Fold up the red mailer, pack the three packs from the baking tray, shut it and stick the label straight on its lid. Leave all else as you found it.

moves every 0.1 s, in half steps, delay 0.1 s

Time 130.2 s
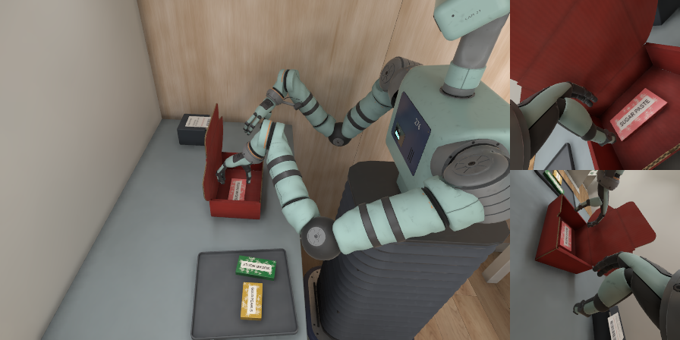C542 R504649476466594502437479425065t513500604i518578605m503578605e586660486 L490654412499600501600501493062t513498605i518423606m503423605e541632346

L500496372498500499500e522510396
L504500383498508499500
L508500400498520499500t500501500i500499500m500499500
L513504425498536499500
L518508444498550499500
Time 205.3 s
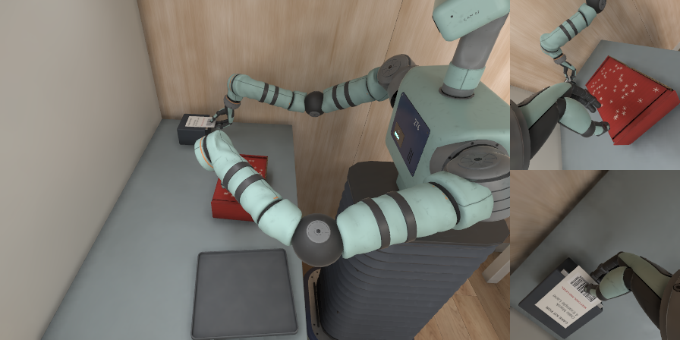C542 R463661505412547505547588497000t513533604i518543604m503543605e561635499 L484645404492600501491500400028t512481605i518440605m504439605e533609328

R511488499t501509497
R521480497
R529474496e512512502
R531470497
R534468497
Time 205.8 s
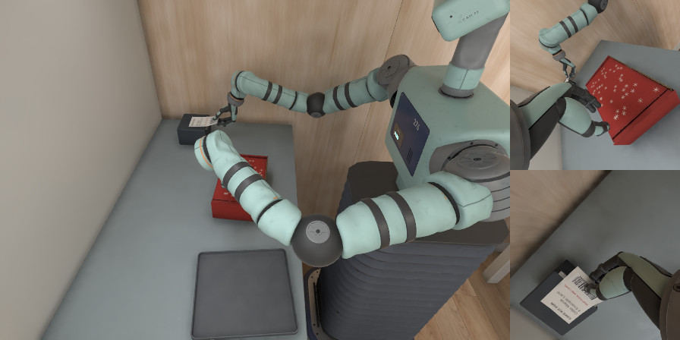C542 R467657505412547505547588497000t513534604i518543604m503542605e563637500 L484645404492600501491500400028t512481605i518440605m504439605e533609328

R537466497
R544464495
R552460494
R558448496
R555442496
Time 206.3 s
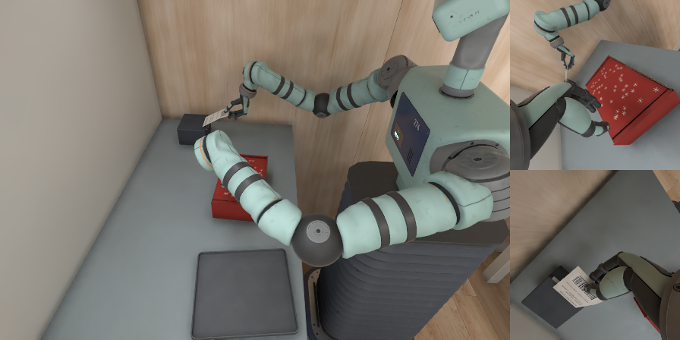C542 R479648504412546505546589497000t513534604i518543604m503542605e569640505 L484645404492600501491500400028t512481605i518440605m504439605e533609328

R535460495
hold
hold
hold
hold
